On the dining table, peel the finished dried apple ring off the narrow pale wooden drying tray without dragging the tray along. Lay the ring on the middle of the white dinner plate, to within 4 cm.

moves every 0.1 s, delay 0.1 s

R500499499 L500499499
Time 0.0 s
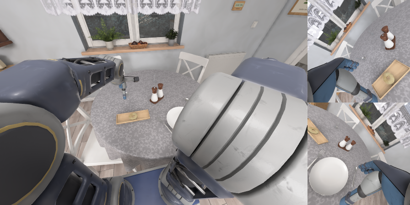C543 R564583351500600500480500598081t513490603i518589604m503590605r489590602e517521270 L457584369500600500520500402081t513510603i518411604m503411605r489410602e457521264

Rm500499500
Ri498500500m500484499r500491501
Ri496500500m500463488r500464495
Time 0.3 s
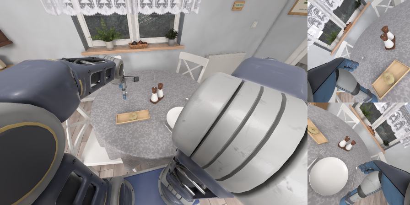C543 R564582351500600500480500598081t513490603i518589604m503589605r489590602e517521270 L457584369500600500520500402081t513510603i518411604m503411605r489410602e457521264

Ri496500500m501452468r502446473
Ri497500500m502463463r502455456
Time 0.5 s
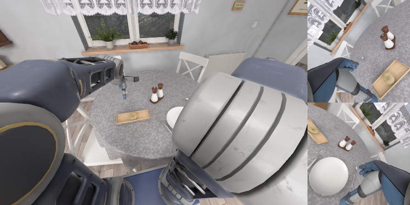C543 R564582351500600500480500598074t513490603i515589604m503564600r489568602e517521270 L457584369500600500520500402081t513510603i518411604m503411605r489410602e457521264

Rm502482472r502478459
Rr501496477
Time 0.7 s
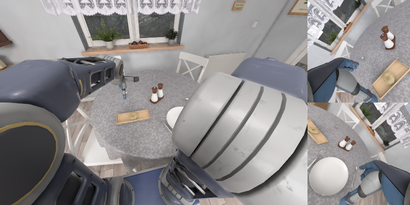C543 R564582351500600500480500598061t513490603i514589604m505539573r491534570e517521270 L457584369500600500520500402081t513510603i518411604m503411605r489410602e457521264

Rm500498494
Rm500500495r500500497
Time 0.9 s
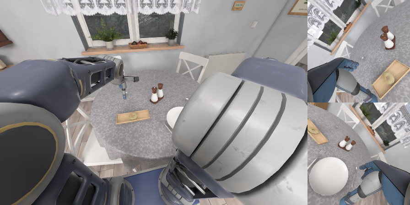C543 R564582351500600500480500598060t513490603i513589604m505536567r491534557e517521270 L457584369500600500520500402081t513510603i518411604m503411605r489410602e457521264

Lt506497501i500497499m500499500
Lt531478501i501492497m500492499r500497499
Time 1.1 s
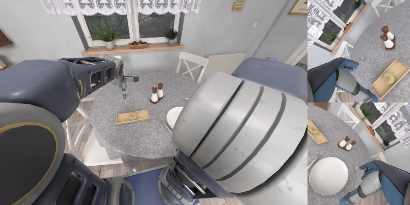C543 R564582351500600500480500598060t513489603i513589604m505536563r492534556e517521270 L457584369500600500520500402081t513510603i518411604m503411605r489410602e457521264

Lt549452489i503479488m500481496r499489496
Lt544430472i504473481m500470487r497477487
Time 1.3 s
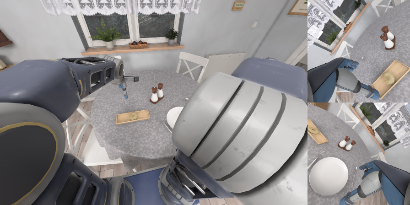C543 R564582351500600500480500598061t513489603i513589604m505537562r491534555e517521270 L457584369500600500520500402081t530501605i518407603m503406605r489408602e457521264

Lt512423460i504476481m500471483r496474483
Lt490444467i502486486m500483489
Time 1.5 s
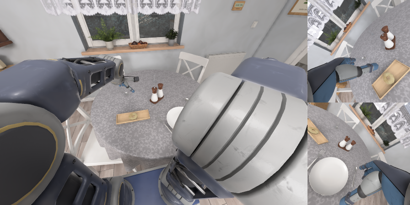C543 R564582351500600500480500598061t513489603i513589604m505537562r491534555e517521270 L457584369500600500520500402058t566458589i521388591m503387598r488394595e457521264

Li501497497m500492493r498492493
Lt489491497i499503503r499497497
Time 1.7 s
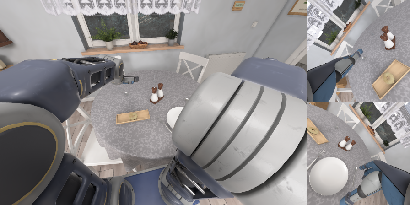C543 R564582351500600500480500598061t513489603i513589604m505537562r491534555e517521270 L457584369500600500520500402030t557420566i522381584m503375590r486382585e457521264

Lt495504504i494521517m500520512r500508507
Lt492517510i492549523m500560514r502541517
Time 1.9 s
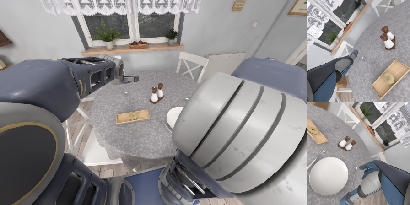C543 R564582351500600500480500598061t513489603i513589604m505537562r491534555e517521270 L457584369500600500520500402024t551416565i522383586m503375589r485381584e457521264

Lt484529509i494567517m501584487r505576500
Lt474537501i497555507m502568463r506575468
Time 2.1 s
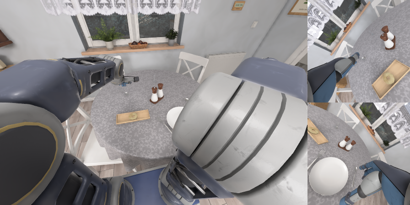C543 R564582351500600500480500598061t513489603i513589604m505537562r491534555e517521270 L457584369500600500520500402000t546425572i515411604m503412605r486404599e457521264

Lt476531495i500532499m502533460r505546455
Lt482521494i500513498
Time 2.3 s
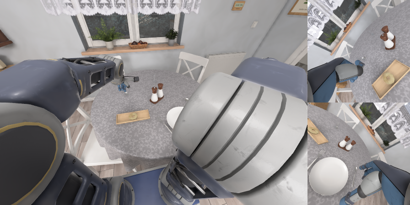C543 R564582351500600500480500598061t513489603i513589604m505537562r491534555e517521270 L457584369500600500520500402000t531446573i514448607m504461576r491462578e457521264

Lt493509497i500505499
Rt500501500i500499500 Lt496504498r500500496
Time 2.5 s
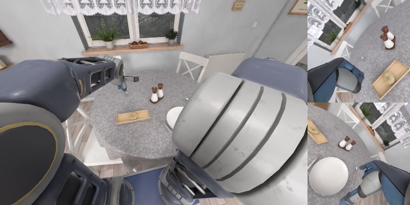C543 R564582351500600500480500598061t513489603i513589604m505537562r491534555e517521270 L457584369500600500520500402000t520460570i514454606m505463564r492466558e457521264

R494503500500497500500t500508501i499491500 L499502499501501500500t499502498i500503499m500500499
R485508503501493500500t500511497i500488495 L497507500502502499500t499501499
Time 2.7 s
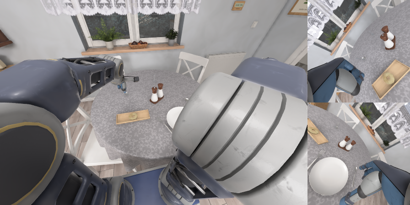C543 R563583351500600500478500598057t513491604i513586604m505537562r491534555e517521270 L457584369500600500520500402000t519462568i514457606m505463563r492466556e457521264

R475512506501489500500t500514491i500485488 L494512500503502499500t499501499i501503499
R468517508501486500500t500513487i500488487 L493515501504503499500
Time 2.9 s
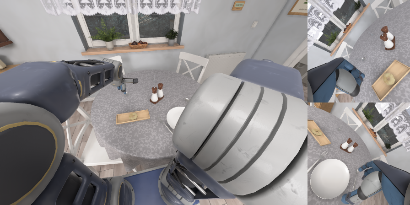C543 R560585352500600500473500596046t513498603i513577602m505537562r491534555e517521270 L456586370501600502518502402000t519462568i514458605m505463563r492466555e457521264

R463520510501484500500t500511489i500490492 L493518501505504499500
R459521511501483500500t501511494i501490497 L492520501505505498500i500501500
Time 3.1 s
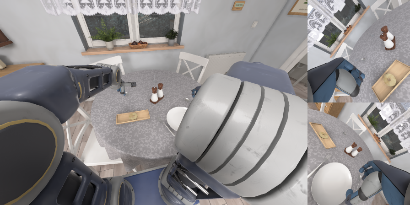C543 R552589355500600501462499592033t513507595i513569593m505537562r491534555e517521270 L455590370502600505516505401000t518462567i515459605m505463563r492466555e456521264

R459521511501482501500t501509497i501496499 L491522501505505498500
R461521510501483501500i501496500 L490523502506505498500
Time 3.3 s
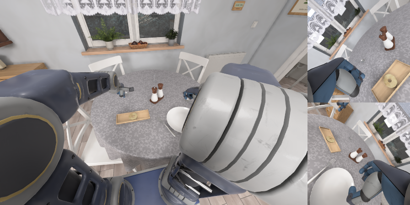C543 R543594358500600502450499586025t513513591i513564592m505537562r491534555e518521271 L453594371504600509512508401000t518462567i515459605m505463563r492466555e456521265

R466519509501486500500i500498500 L491521502505504498500
R474514506501489500500 L493515501504503499500
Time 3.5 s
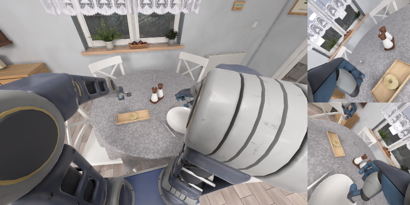C543 R534599360499600502439498579020t514517590i514563591m505537562r491534555e520521273 L451600372506599513509512401000t518462567i515460605m505463563r492466555e455521267

R481510504501491500500t500499500i500499500 L496511500503502500500
R483508504501493501500t500502500i501495499m500500499r500500499 L496509500502502500500
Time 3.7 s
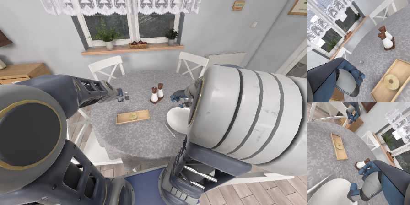C543 R529602362499600503433498574019t514517590i514561592m505537562r491534555e521521276 L449603372507599515507515401000t518462567i515460605m505463563r492466555e454521269

R483509504501493501500t499500500i500500499m500500501r501500500 L496510500502502499500
R482509505501492500500i500501500m500500501r500500501 L496511500503502499500
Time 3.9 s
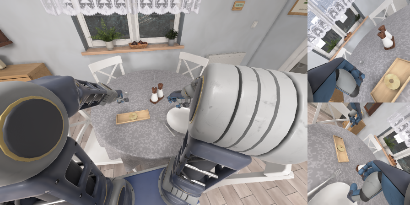C543 R526604363498600503429497571018t514518590i514559591m505537562r491534555e522521278 L448605372507598516506516401000t518462567i515460605m505463563r492466555e454521270

R480511505500492500500m500500501r500500501 L495511500503502499500
R479511505501492500500 L495511500503503499500
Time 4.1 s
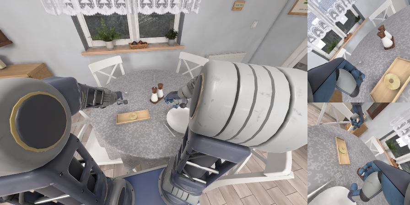C543 R521606364499600503425497566018t513518590i514561591m505537563r492534556e522521280 L448608373508598518505518402000t518462567i515460605m505463563r492466555e454521272

R479512505501491500500 L495512501503503500500
R474515507501489500500 L494516501503503500500
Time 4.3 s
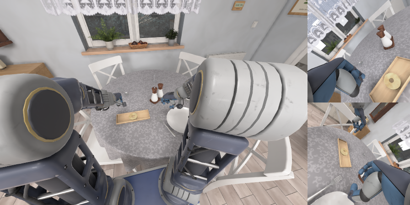C543 R517609366498600504421496561019t513517590i514561591m505537563r492534556e523521283 L446611373509598520503520402000t518462567i515460605m505463563r492466555e454521274

R464520509501486500500 L492521502504504499500
R458524511501484500500 L491524502505504498500e503506530
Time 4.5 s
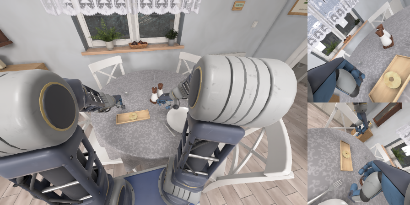C543 R510613368498600504415496553019t513517590i514561591m505537563r492534556e524521287 L445615374510597522500522402000t518462567i515460605m505463563r492466555e454522278

R457525512501483501500 L490525502505504498500
R458526511501483501500 L491525502505504499500
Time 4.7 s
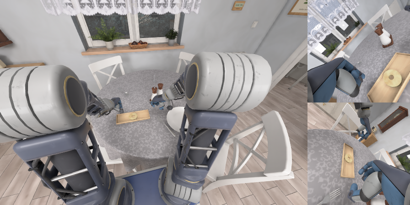C543 R500619371498600504409496542019t513517590i514561591m505537563r492534556e525522295 L443621374513596525498526403000t518462567i515460605m505463563r492466555e454523285

R458526511501484500500 L490526501505503499500
R458526511501486500500 L492526501504503499500
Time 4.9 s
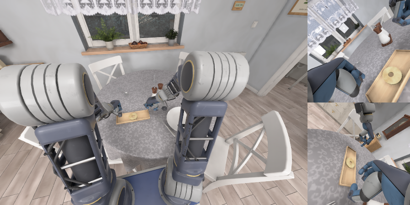C543 R491625373497600504405495530019t513517590i514561591m505537563r492534556e526525304 L441627375514595528495529405000t518462567i515460605m505463563r492466555e454525292

R459527511502487501500 L493525502503502499500
R460528511502488501500 L494522501502502499500
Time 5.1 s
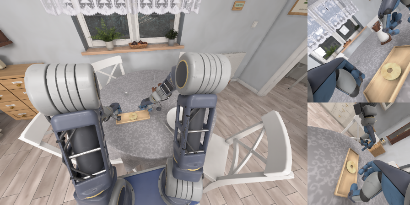C543 R481631376496600505402495519019t513517590i514561591m505537563r492534556e525528313 L439633376516594531494532405000t518462567i515460605m505463563r492466555e454529300

R462528511501489500500 L495519501
R468526509501492500500 L496516501501501500500
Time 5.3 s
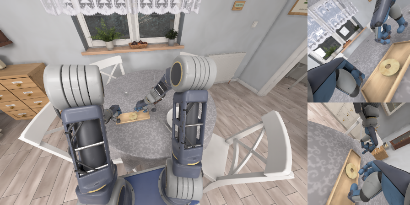C543 R473638379495600505401495510019t513517590i514561591m505537563r492534556e523533322 L438637376516593532493533406000t518462567i515460605m505463563r492466555e453532307

R475522506500496500500 L498513500
R484514503500498500500 L499509499
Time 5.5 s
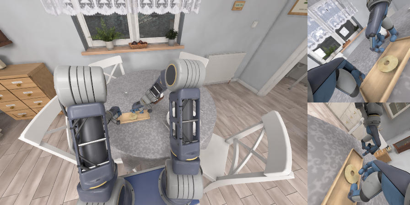C543 R466644381495600505400495505019t513517590i514561591m505537563r492534556e521538330 L437641376517593532492534406000t518462567i515460605m505463563r492466555e453535311

R494505501 L499504499
hold
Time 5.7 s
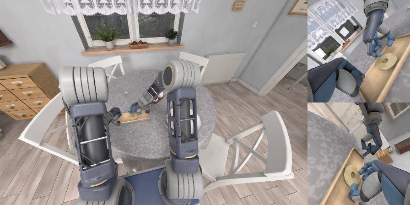C543 R463646382495600505400495503019t513517590i514561591m505537563r492534556e519541334 L437643376517593532492534406000t518462567i515460605m505463563r492466555e452536314

hold
hold
hold
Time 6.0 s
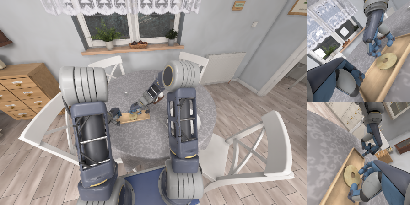C543 R463646382495600505400495504019t513517590i514561591m505537563r492534556e519541334 L437643376517593532492534406000t518462567i515460605m505463563r492466555e452537314

hold
R501498499 L501498499
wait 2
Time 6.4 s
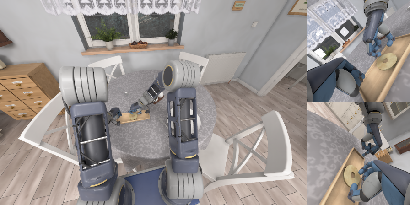C543 R463646382495600505400495504019t513517590i514561591m505537563r492534556e519541334 L437643376517593532492534406000t518462567i515460605m505463563r492466555e452536314

hold
R500506498500501500500 L501506499
R500512497500502500500 L501513499
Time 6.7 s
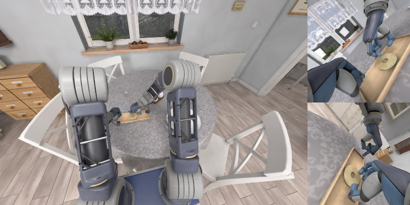C543 R463646382495600505400495504019t513517590i514561591m505537563r492534556e519541334 L437643376517593532492534406000t518462567i515460605m505463563r492466555e452536314

R500514497 L500517499
R500513498 L500516499
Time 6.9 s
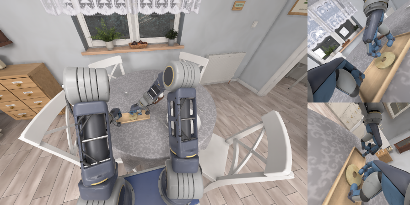C543 R463649381495600505400495505019t513517590i514561591m505537563r492534556e520542335 L437646376517593532492534406000t518462567i515460605m505463563r492466555e452538317

R501511499 L500513499
R500508499 L500509499
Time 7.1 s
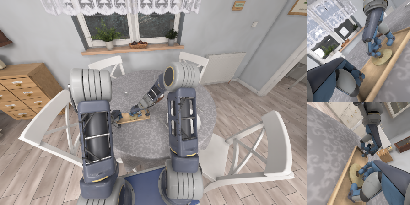C543 R463652381495600505400495505019t513517590i514561591m505537563r492534556e521544337 L437649376517593532492534406000t518462567i515460605m505463563r492466555e452541320

L500504499
R500500499t501500500 L500502499500500500500
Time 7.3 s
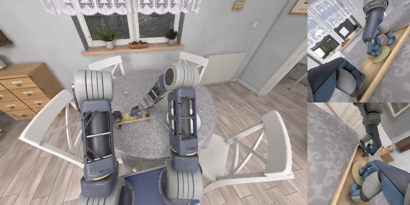C543 R463654381495600505400495505019t513517590i514561591m505537563r492534556e521545339 L437651376517593533492534406000t518463567i515460605m505463563r492466555e452543322

Rt501500501
hold
R500500499t501504501i500495500
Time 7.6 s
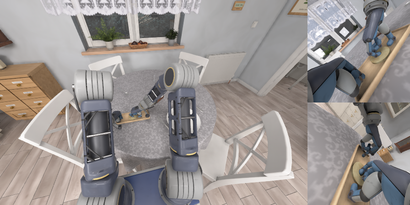C543 R463654381495600505400495505019t513518590i514561591m505537563r492534556e521546339 L437651376517593533492535407000t518463567i515460604m505463563r492466555e452543322

hold
Rt501504500 Li499499500
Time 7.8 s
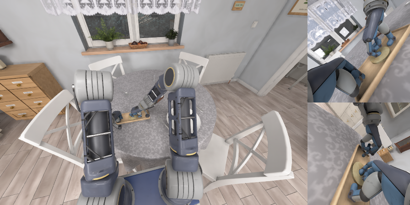C543 R463654381495600505400495505017t513518590i514559591m505537563r492534556e521545339 L437651376517593533492535407000t518463567i515460604m505463563r492466555e452543322

Rt501503500i501495500
Ri501495500
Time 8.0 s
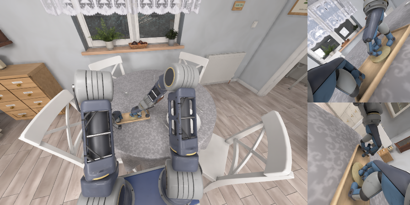C543 R463654381495600505400495505014t514521590i514557591m505537563r492534556e521545339 L437651376517593533492535407000t518463567i515461604m505463563r492466555e452543322

Rt500502500 L500502499i499498501
Rt500503500i500495500
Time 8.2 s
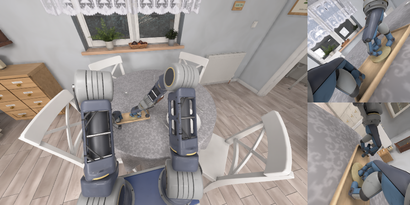C543 R463654381495600505400495505011t514522590i515555592m505537563r492534556e521545339 L437651376517593533492535407000t518463567i515461604m505463563r492466555e452543322

Rt500501500i500499500
Ri500497499m500500499r500500499
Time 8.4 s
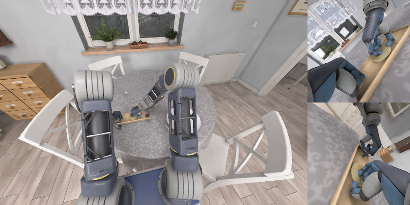C543 R463654381495600505400494505010t514523590i515554592m505537563r492534556e521546339 L437651376517593533492535407000t518463567i514460604m505463563r492466555e452543322

Rt500502499i501496498m500500497r500500497
hold
Rt500504499i501495499m500500497
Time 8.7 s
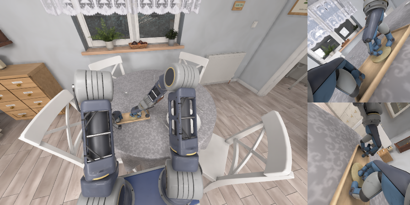C543 R463654381495600505400494505010t514523590i515554591m505537561r492534554e522546339 L437651376517593533492535407000t518463567i514460604m505463563r492466555e452543322

Ri501495499m500500497r500500498
Rr500500498
Rm500500497r500500498
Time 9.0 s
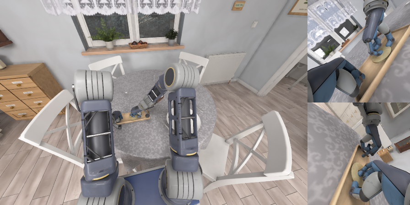C543 R463654381495600505400494505009t514523591i515553592m505537559r492534553e522546339 L437651376517593533492535407000t518463567i514460604m505463563r492466555e452543322

hold
R501500499m500500497r500500498
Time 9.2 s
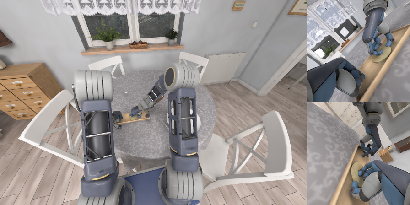C543 R463654381495600505400494505009t514523591i515553592m505537557r492534551e522545339 L437651376517593533492535407000t518463567i515460604m505463563r492466555e452543322

R501498499
R500496500500500499500
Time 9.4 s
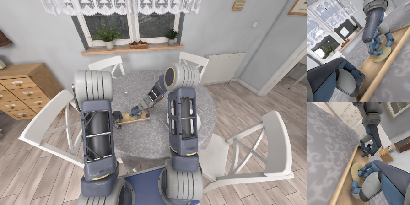C543 R463654381495600505400495505009t514523591i515553592m505537555r492534550e522545339 L437651376517593533492535407000t518463567i515460604m505463563r492466555e452543322

R500495500500500498500
R500494499500500497500m500501499r500501499
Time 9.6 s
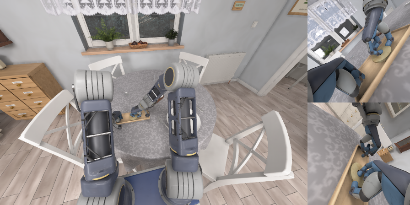C543 R463653381496600505400495506009t514523591i515553592m505537555r492534550e521545338 L437651376517593533492535407000t518463567i515460604m505463563r492466555e452543322

R500494499500500496500
R499493499500500495500
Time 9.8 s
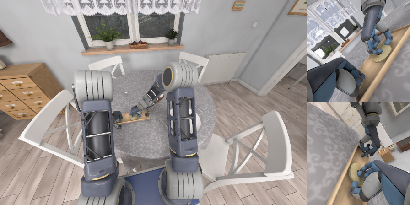C543 R463652381498600505400498506009t514524591i515553592m505537554r492534549e519544337 L437651376517593533492535407000t518463567i515460604m505463563r492466555e452543322

R499492499500500495500
R500491499 Li499498501
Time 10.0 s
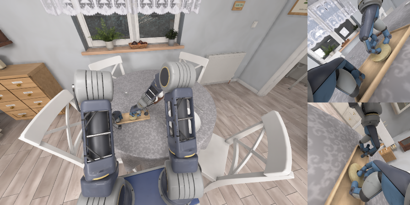C543 R463651381502600505400502505009t514524591i515553592m505538554r492535549e517542335 L437651376517593533492535407000t518463567i515460604m505463563r492466555e452543322

R500491499
R500494499 Li499497501
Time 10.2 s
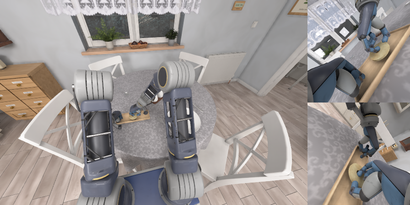C543 R463649381504600505400503506009t514524591i515553592m505538554r492535549e515541334 L437651376517593533492535407000t518463567i515460604m505463563r492466555e452543322

R500497499
hold
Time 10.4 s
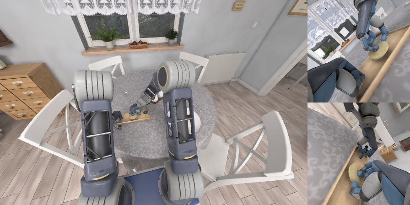C543 R463648381504600505400503506009t514524591i515553592m505538554r492535549e515540333 L437651376517593533492535407000t518463567i515460604m505463563r492466555e452543322

hold
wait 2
R505495499500501500500 L500495499
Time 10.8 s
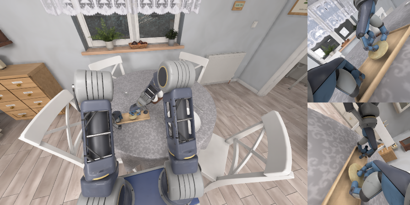C543 R463648381504600505400503505009t514524591i515553592m505538554r492535549e515540333 L437651376517593533492535407000t518463567i514460604m505463563r492466555e452543322

R510489498 L499486499
R516484497500502500500 L497476499i500499500
